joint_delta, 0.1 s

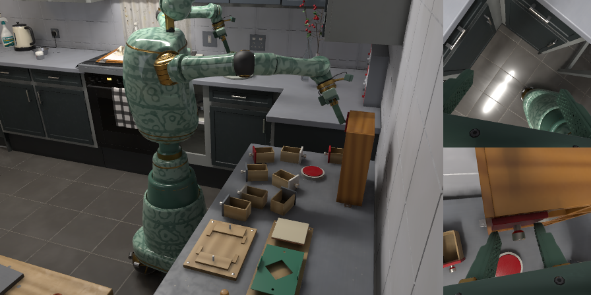R joints 109 32 -121 52 -125 81 -161, 680 -434 246, 35 -46 -82, -36 -87 34, 44. L joints 53 113 -33 129 131 -89 51, 330 439 327, 34 -1 -94, -1 -100 1, 110. Torso joints 385. Base. Camera 161 -1693 807, 5 89 -46, 100 -7 -2

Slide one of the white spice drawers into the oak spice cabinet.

R502503499506498500504500 L500500500500500500500500 B500500500
